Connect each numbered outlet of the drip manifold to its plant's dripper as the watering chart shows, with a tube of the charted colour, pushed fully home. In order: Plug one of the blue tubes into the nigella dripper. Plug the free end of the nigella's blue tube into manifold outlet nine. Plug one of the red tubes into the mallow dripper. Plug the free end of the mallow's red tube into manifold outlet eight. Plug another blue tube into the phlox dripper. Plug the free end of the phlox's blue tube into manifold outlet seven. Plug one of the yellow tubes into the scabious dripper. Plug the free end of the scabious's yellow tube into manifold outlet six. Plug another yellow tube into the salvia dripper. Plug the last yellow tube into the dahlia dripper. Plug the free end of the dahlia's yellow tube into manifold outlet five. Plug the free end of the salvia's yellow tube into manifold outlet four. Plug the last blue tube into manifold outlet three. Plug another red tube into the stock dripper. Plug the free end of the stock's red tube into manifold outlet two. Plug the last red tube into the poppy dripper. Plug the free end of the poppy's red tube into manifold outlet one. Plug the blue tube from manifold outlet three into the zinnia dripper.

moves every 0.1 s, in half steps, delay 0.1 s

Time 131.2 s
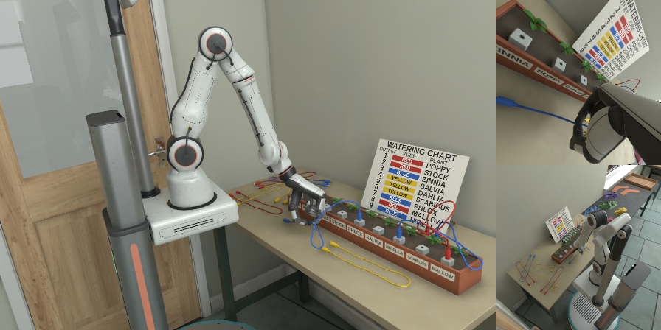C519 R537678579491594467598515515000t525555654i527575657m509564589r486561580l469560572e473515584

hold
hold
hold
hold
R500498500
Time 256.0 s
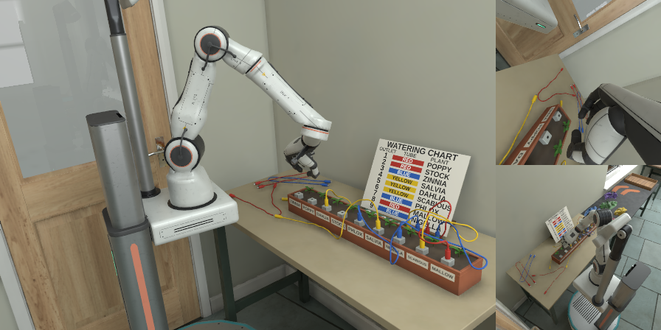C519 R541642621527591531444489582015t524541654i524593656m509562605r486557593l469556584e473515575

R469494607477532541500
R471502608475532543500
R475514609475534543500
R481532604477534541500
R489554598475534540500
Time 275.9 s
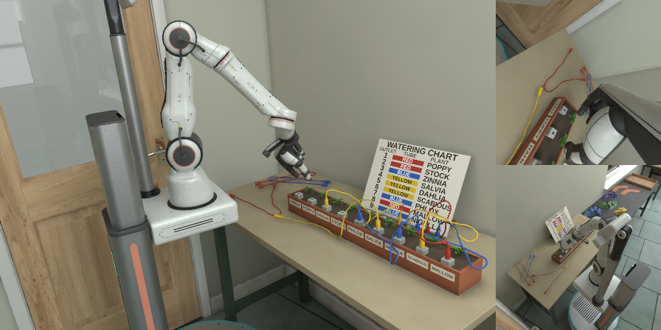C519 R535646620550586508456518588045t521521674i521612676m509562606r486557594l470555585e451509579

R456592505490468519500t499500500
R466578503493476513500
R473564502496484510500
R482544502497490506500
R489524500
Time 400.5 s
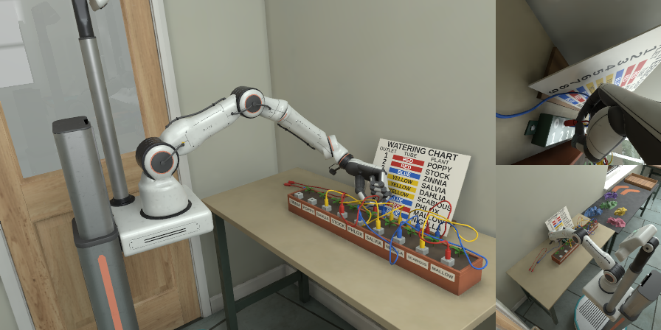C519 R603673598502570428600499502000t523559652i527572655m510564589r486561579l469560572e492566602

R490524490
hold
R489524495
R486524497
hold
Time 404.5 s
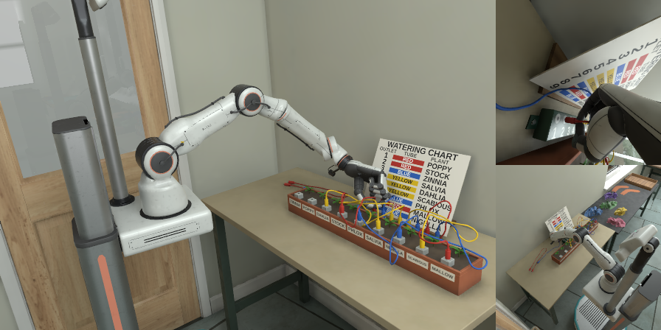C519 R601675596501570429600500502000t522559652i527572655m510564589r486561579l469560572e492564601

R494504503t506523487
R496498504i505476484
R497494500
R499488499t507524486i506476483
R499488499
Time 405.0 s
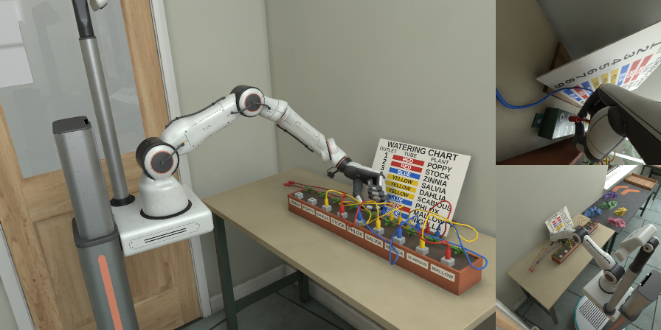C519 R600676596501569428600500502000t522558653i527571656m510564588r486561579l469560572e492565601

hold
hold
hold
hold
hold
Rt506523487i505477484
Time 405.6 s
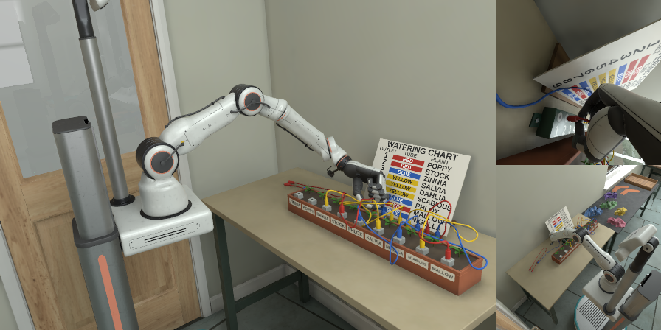C519 R600675596501569428600500502000t522558653i527571656m510564589r486561579l469560572e492564601

Rt506522488i505478485
R499498499t505514492i503487490m500500503r500499502l501499502
Rt504498499i500504498m499498509r500499505l501498505
Rt503487503i498516501m499496512r500497512l502496508
Rt502486503i498516501m499499512l501497509
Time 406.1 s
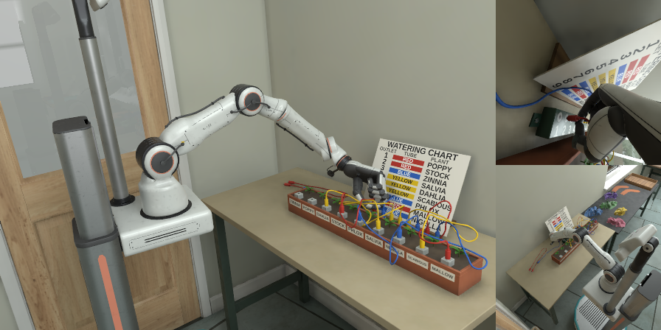C519 R600674596501569428600500502000t522558652i527573655m509563592r486560582l469558575e492564601

Ri498513502m500500509
Rt500496500i499504501m500501506r500500503
Ri499501500m500501506l500500502
hold
hold
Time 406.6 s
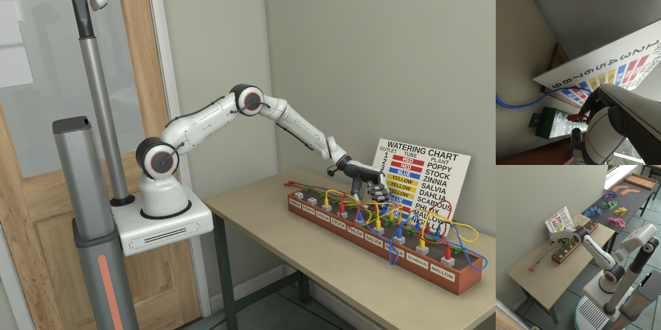C519 R600674596501570428600500502010t524544655i525590657m509562607r486557593l470555584e492564601

R500500497m500500501
R504500499i500499500m500500499
R508500500
R506504506m500500498
R500508511
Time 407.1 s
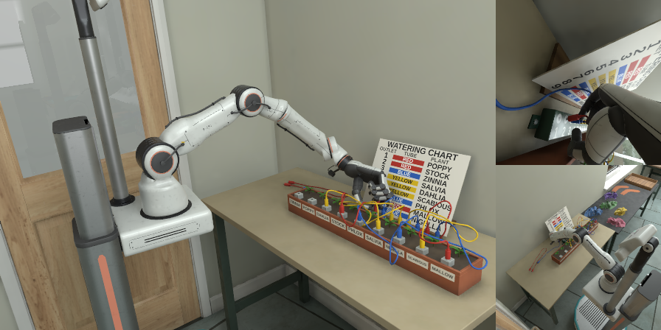C519 R601675597501569428600500502011t524544655i525590657m509562608r486557593l470555585e493565601

R497510517m500499498
R499510516
hold
hold
R499500499m499500500
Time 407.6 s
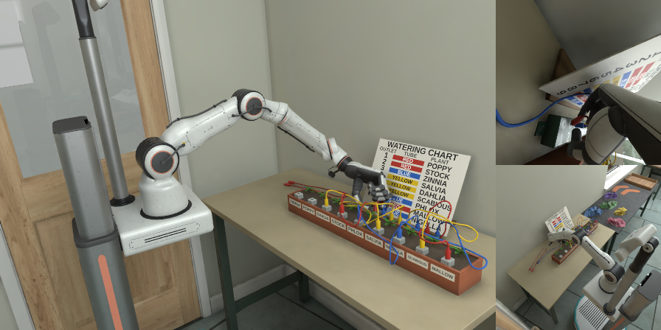C519 R602677600501569428600500502010t524544655i525589657m509562605r486557593l470555585e493568603

R499500499
hold
Rt500503500i500497500
Rt500505500i501495500
Ri501495500
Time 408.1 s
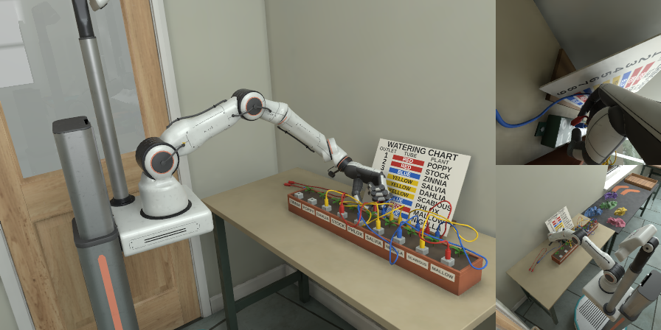C519 R602677600501570428600500502009t525545655i525588657m508562605r486557593l470555585e493568603

Rt500504500i501494500m500501501
Ri500499500
Rt500503500
Rt500503500
Rt500504500
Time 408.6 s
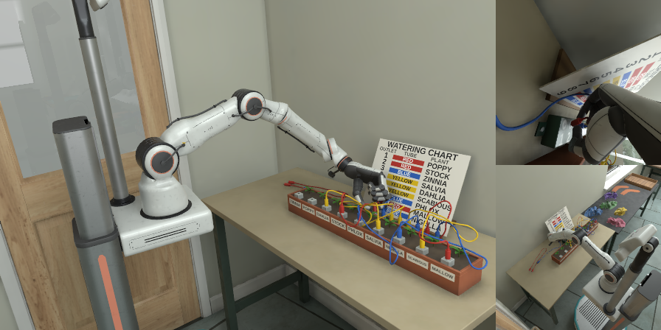C519 R602677600501570428600500502001t525551655i526584657m508562605r486557593l470555585e493568603

Rt500504499
Rt500504499
Rt500502498i500496498l500500499
Rt501506497i501491496m500500496r500500496l501501497
Rt501507496i502490495l501501496
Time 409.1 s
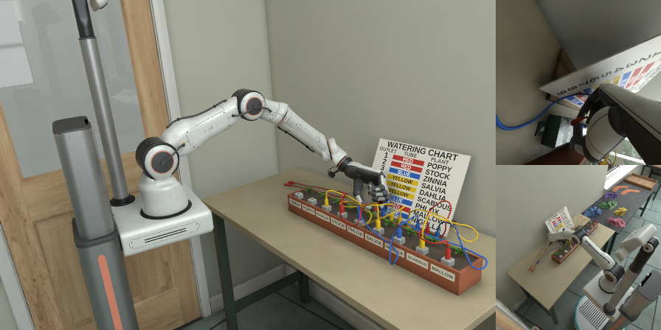C519 R602677600501570428600500502000t524555655i526584657m508562605r486557593l470555585e493568603

Rm500500495r500500496l501501496
Rt501508496i501492496m500500496r500500496l501501496
Ri501492496m500500496r500500496
Ri501492496m500500496r500501496l500501497
Rt501511495i502490495m500500496r499501496l500501497
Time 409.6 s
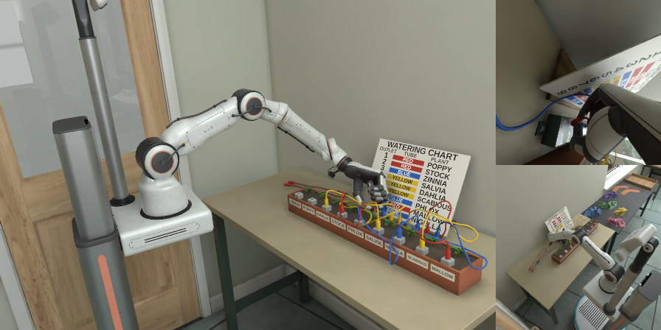C519 R602677600501569428600500502000t525555654i526581656m509562598r486558587l470557578e493568603

R500498497t501512494i502489494m500500496r499501496l500501497
R500498494t502514493i503488494m500500496r499501496l500501497
R498498490t502512494i502490495m500501496l500501497
R497498489t502512494i502489495r500502498l500501498
R497498489t499498503i498501504m500499515r500498513l501497511
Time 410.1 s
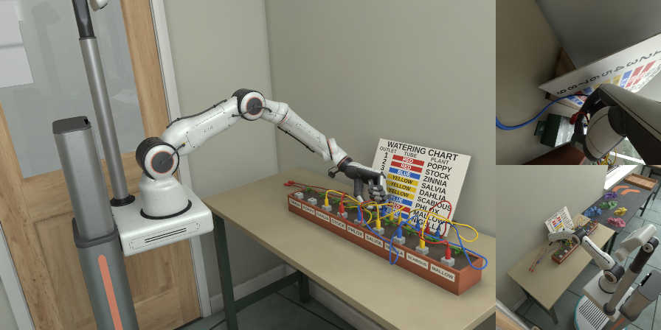C519 R602677599501569428600500502000t525560652i528576653m509563591r486559581l469559573e493568603

R497500489t500501502i499499503
R498500490i500498502
Rt500505500i500495500
Ri500495499
R499498499t500502499i500497499
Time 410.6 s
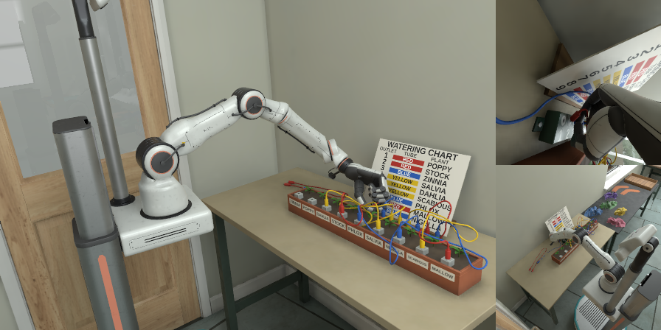C519 R602677597501570428600500502000t524559656i526576658m509562605r486557594l470556584e493567602

Rt502508495i502491495m500500498r500501498l500500498
Rt503515491i503485491m500499495r500500496l501500496
Rt503518489i504482488r500500496
Rt503518490i503483489m500500495r500500496l501501496
Rm500500495r500500496l501501496
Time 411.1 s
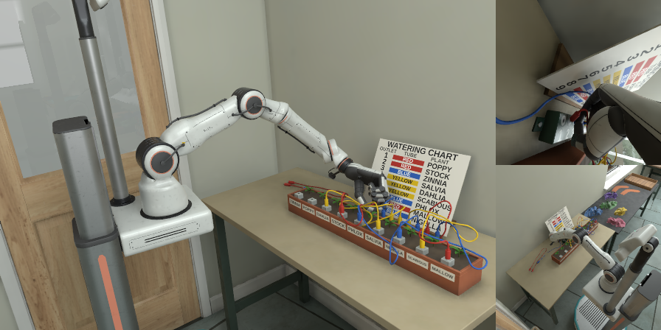C519 R602677597501569428600500502000t524560655i526575657m509561601r486557590l470556581e493567602

Rm500500496r500501496
Rm500500496r500501496l500501497
Rm500500496r500501496l500501497
Rm500500496r500501496l500501497
Rm500501497r500501497l500501497
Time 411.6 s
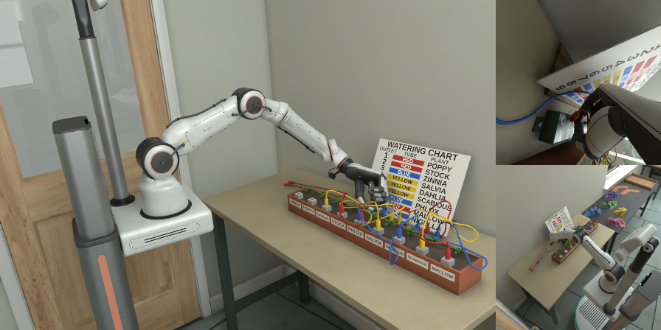C519 R602677597501569428600500502000t524561655i528575657m509561594r486558584l470558575e493567602

Rm500501497r500502498
Rm500502498r499502498l500501499
Rm500502498
Rr499502499
hold
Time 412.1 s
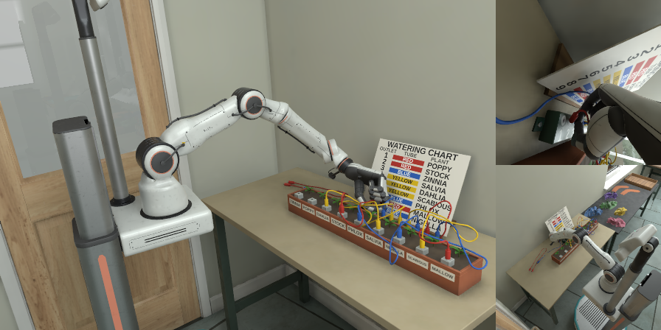C519 R602677597501569428600500502000t524561655i528575657m509563589r486560580l469559572e493567602

Rr500501499
hold
hold
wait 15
R499496499
R499490499
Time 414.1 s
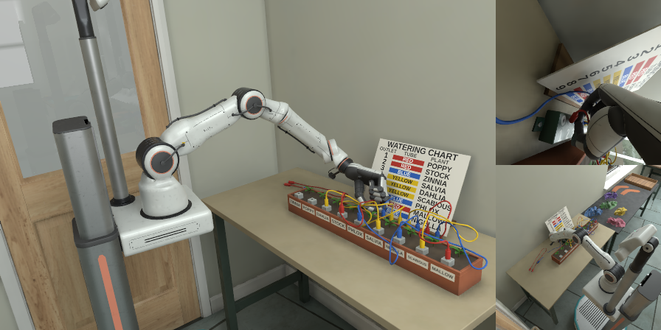C519 R602677597501569428600500502000t524561655i528575657m509564589r486561580l469559572e493567602

R499484499
R499480499
R499478499
R499474499
R499468499t503515492i502485491m500501499r500501498l500501499
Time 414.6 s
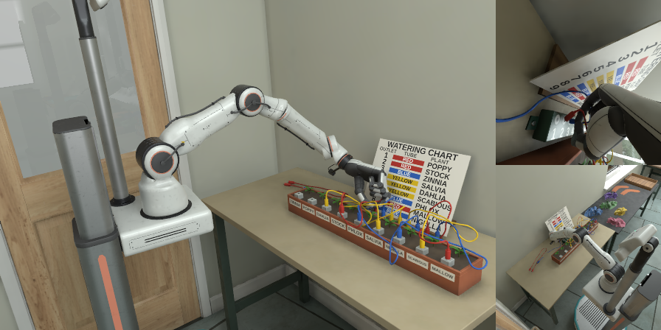C519 R602673597501569428600500502000t524561655i528575657m509564589r486561580l469559572e492565601

R499464499t503516491i502483490
R499464499503500500500r500501499
R499460496513498501500m500499501l501499501
R498454493525496502500
R498448490533494504500r499500500
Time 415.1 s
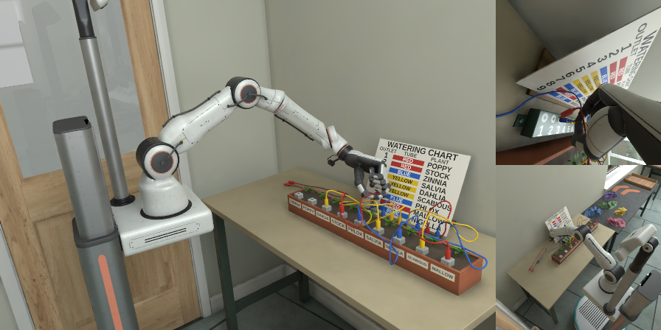C519 R602664597502574433600500503000t524561655i527575657m509564588r486562579l469560572e490557599

R498452490534494502500
R500454489534496502500
R500458492531496502500
R500470494520498502500
R499486496508500500500
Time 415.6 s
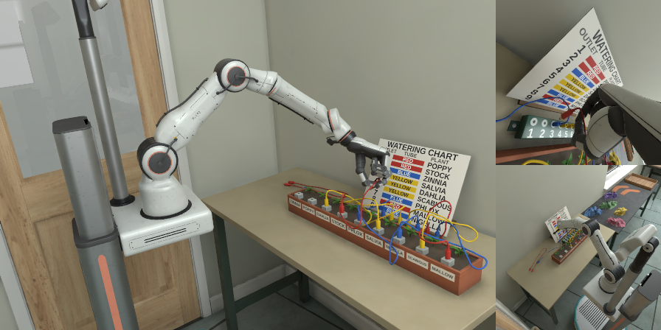C519 R602653596504590456600500509000t524561655i527575657m509564589r485562579l469559572e483541588

R499496499503500500500
hold
hold
hold
hold
hold
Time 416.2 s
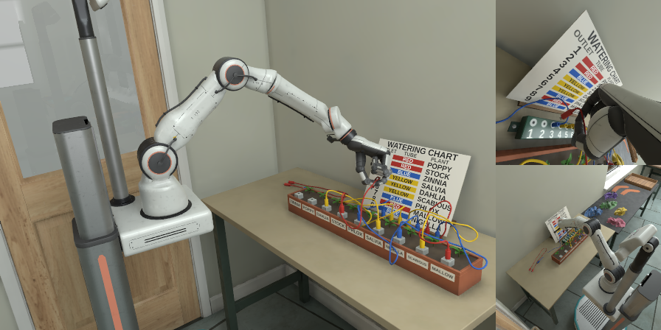C519 R602652596504591458600500509000t524561655i527575657m509564589r485562579l469559572e482539586

hold
hold
R487476493
R477454489501498499500
R469432484503498497500
R463426481504498499500
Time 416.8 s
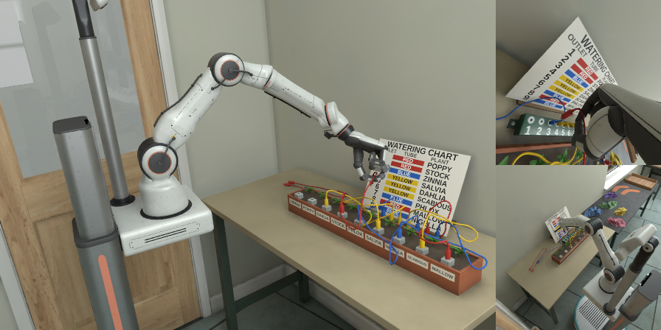C519 R599646595505591458600499510000t524561655i527575657m509564589r485562579l469559572e479535585

R456420482504498499500
R447420485504496499500
R438430493504496499500
R428440497507496498500
R418456504506494500500
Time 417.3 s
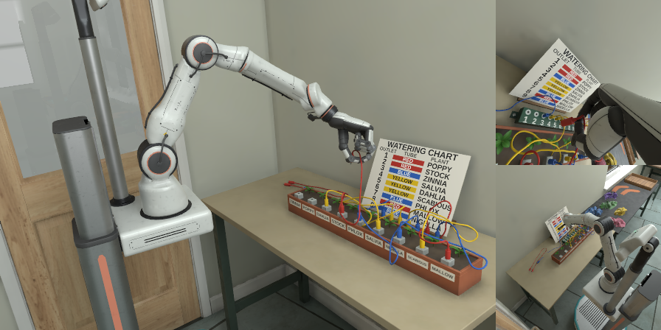C519 R585626592510592463599494513000t524561655i527575657m509564589r485562579l469559572e461520578

R412470510506494500500
R407480516507494501500
R407488521509494503500
R408494523509494503500
R410502527509494503500
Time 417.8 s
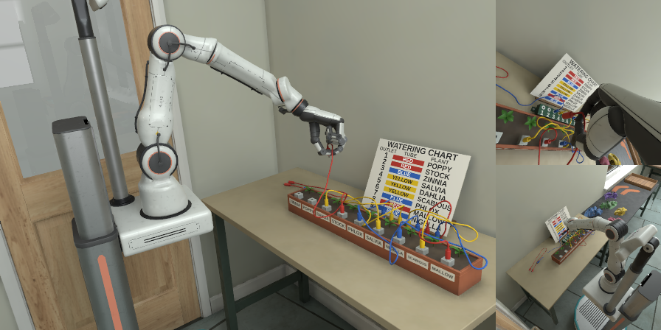C519 R561619597515594470598491520000t524561655i527575657m509564589r485562579l469559572e438511572

R413510533509492503500
R416520538509492503500
R420530542510492504500
R429536545509492506500
R434540548509492506500
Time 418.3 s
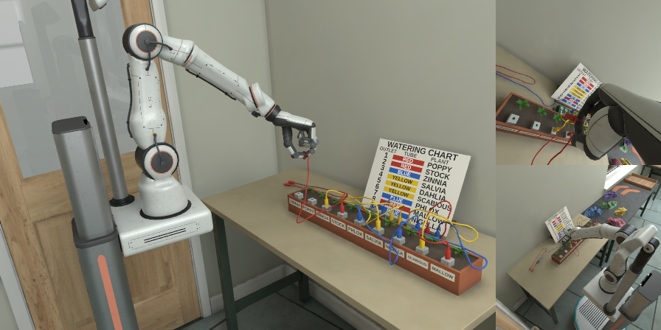C519 R541623607517596478596489525000t524561655i527575657m509564589r485562579l469559572e423508566

R436542549510490504500
R436546549511490505500
R436548549510490507500
R439550549510490507500
R441556549510492507500
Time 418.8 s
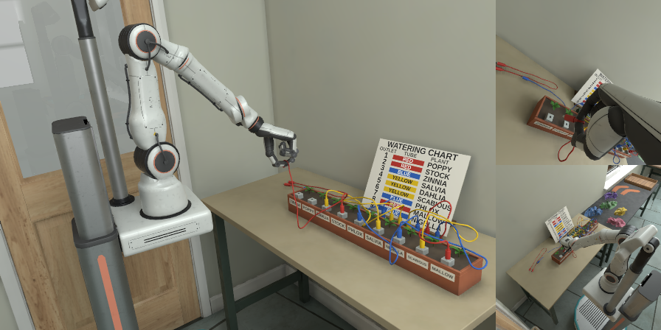C519 R522636622515598488594490534000t524561655i527575657m509564589r485562579l469559572e421508566

R450562546509492508500
R457568545507490510500
R461574537509490511500
R464576532509492511500
R468570525509492511500
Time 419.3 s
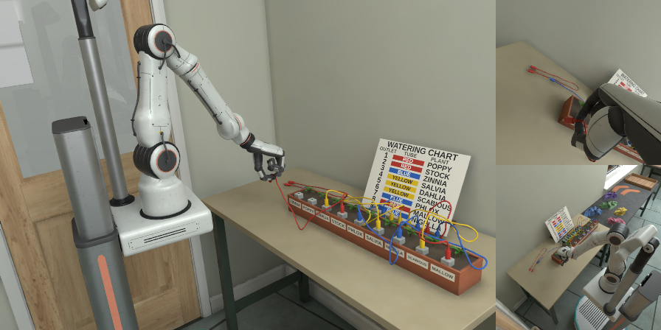C519 R509654635508600495591494541000t524561655i527575657m509564589r485562579l469559572e429509575

R473564519509492511500
R480550514506494508500
R486538512504496507500
R493520507t503515492i503485491
R496508501503500503500t503516491i503484490
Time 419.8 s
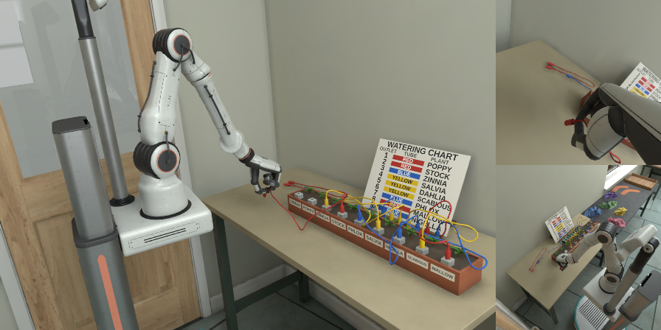C519 R503669640501600499589500546000t524561655i527575657m509564589r485562579l469559572e440513586

Rt503515492i503485491
Rt502511495i502489494m500501499
Rt502508496i501491495
hold
Rm500499501
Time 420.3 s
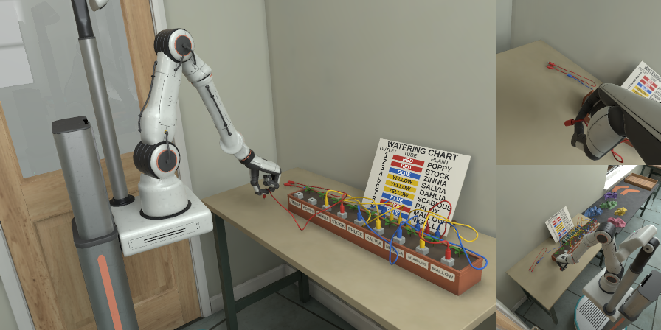C519 R503669640500600500589500546000t524560655i527575658m509565588r485562579l469559572e441514587

hold
R501500499
R503500497
hold
hold
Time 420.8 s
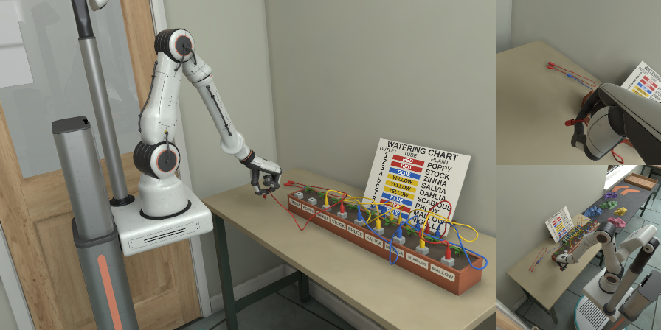C519 R503670640500600500589500546000t523560655i526575658m509564589r485562579l469559572e442514587

R499498499
hold
R492504509501500501500
R476516527507500504500
R465524542510500504500
R461524546511500505500t502509495
R461524546511500505500t502511494i502489493
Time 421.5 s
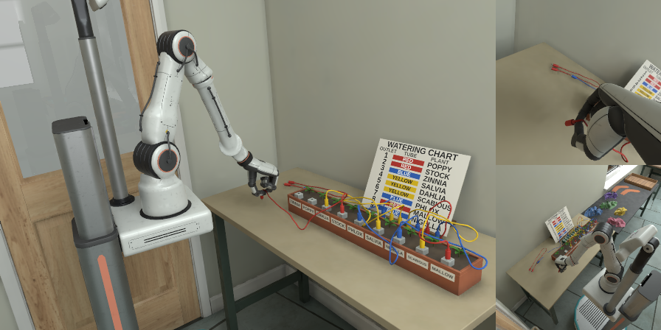C519 R500672644498600503589500545000t523560655i526575658m509564589r485562579l469559572e443516591

R463524544513500507500t503513494i503487493
R472524532511500505500t503514493i503486492
R490528507t503515491i502484490
R503530489t503517490i499484489
R505532483t502515492i499485491
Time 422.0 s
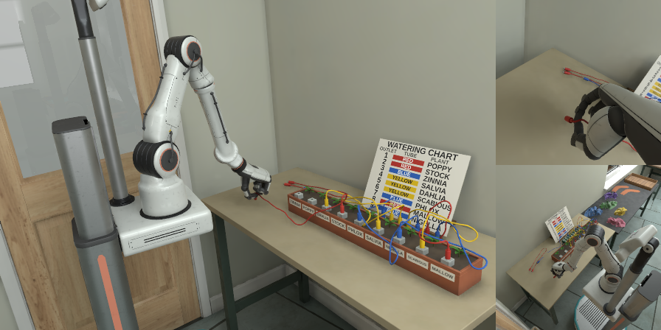C519 R491680655494599512589500545000t524561655i530574657m509564589r485562579l469559572e446520600

R508530480506500503500t503512494i502488493
R511526480516500507500i502487492
R511522477523500511500t503514492i501485491
R509522476526500514500t503516491i501484490
R505516483521500512500t503513492i502487491m500500501r500499501l500500501
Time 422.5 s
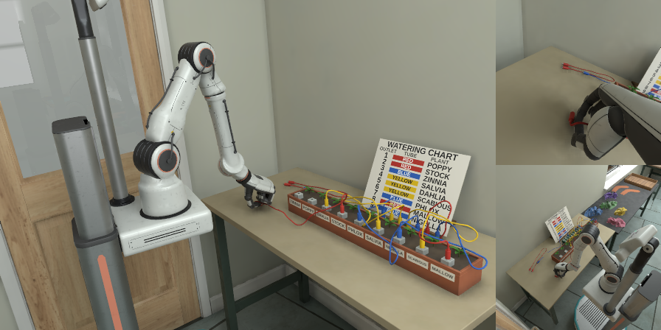C519 R493688651489597521589500546000t524560655i528574657m509564589r485562579l469559572e457527602

R500506492t502500497i500499496m500501505r500497506l501499502
Rt501486501i498513499m500498512r500497510l501497506
R500498497t501481501i498517500m500498514r500497511l502497510
Rt500484502i498515501l501498508
Rt500492500m500500503r500499504l501499505
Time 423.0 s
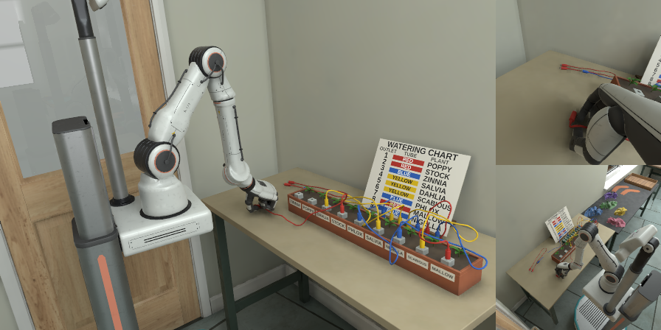C519 R494690650484594530589500546004t524549655i525586656m509562601r485558589l469556579e464530601

Rm499500502r500500503l500500502
Rr500500502l500500502
Rm500500501
hold
R499490499506500503500l501500500
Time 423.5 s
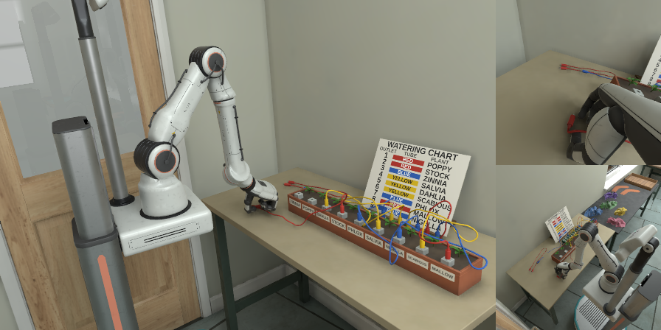C519 R494690649484594530589500546015t524540655i524593656m509561605r486557594l469555585e464530600

R500474497517500508500
R501462496524500512500
R501460496526500514500
R500470497521500512500
R497484497
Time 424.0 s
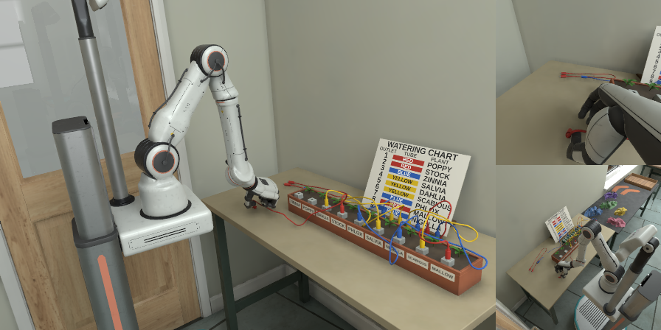C519 R494683650478587544589500546016t524541655i524593656m509562605r486557594l470555585e466528594

R499494499506500503500
hold
hold
hold
R499508496489500503500t500497500i500503500
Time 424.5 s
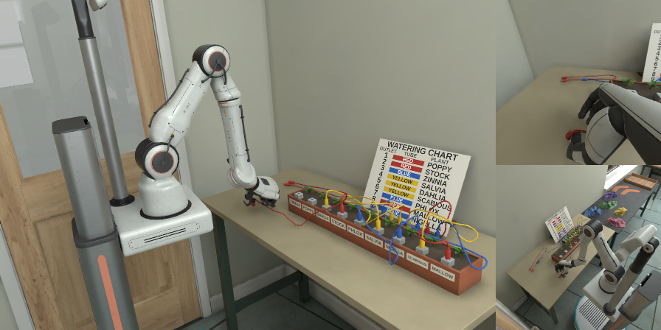C519 R494681650475584549589500546016t524541655i524593656m509562605r486557594l470555585e468529592

R497516494477498506500
R497518494476498507500t500497500
R497520492477498506500
R491522486485500505500
R481522479
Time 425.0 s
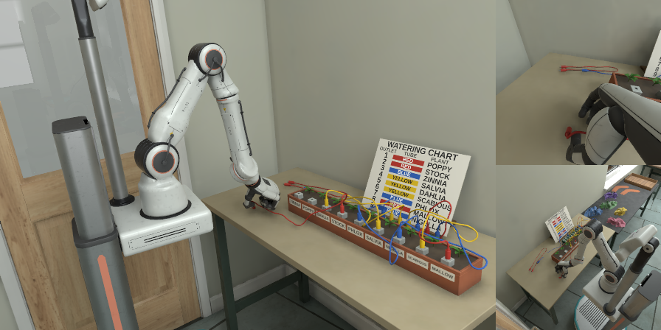C519 R493686648470589534588512546020t524537655i524596656m509562605r486557594l470555585e465527594

R474512472499500499500
R470500471
R477488478
R491478486
R498472490
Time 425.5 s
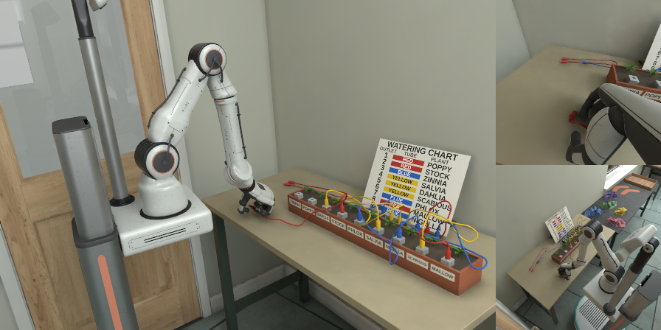C519 R487688642470590532588514545020t524537655i524596656m509562605r486557594l470555585e464527593

R501472490503500500500t500503500i500497500
R506474494508500500500t500504499i500498499r500500499
R507482498510498498500t501509498i501494498m500500497r500501497l500500497
Rt500501500i500499500m500501500r500500499l500500499
R500500500500500500500t500504499i500494499m500500498r500500498l500500498
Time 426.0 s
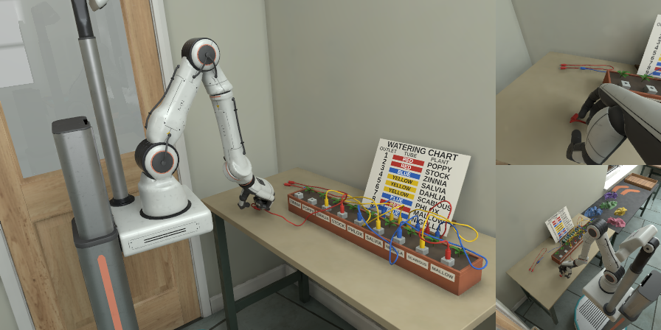C519 R488682641470589536588511546014t524542654i525593655m509562604r486557593l470555584e461523588

Rt500497501i500501501m500500502r500500502l500500502
Rt500501500i500497500m499500500r500501500l501500500
R500498497t500497501i500503501m500500502r500500502l501500502
hold
Rl500500501
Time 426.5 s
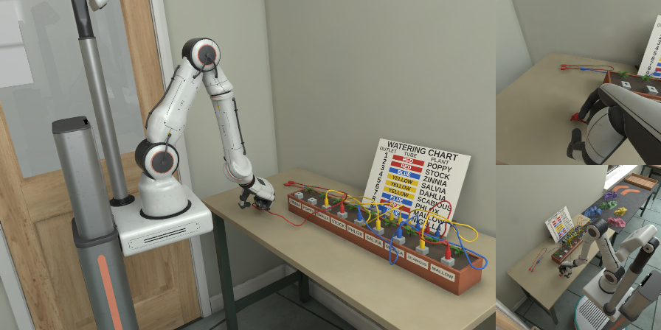C519 R488682641470589536588511546012t524543654i525591656m509562604r486557593l470555584e461523588

hold
hold
hold
hold
hold
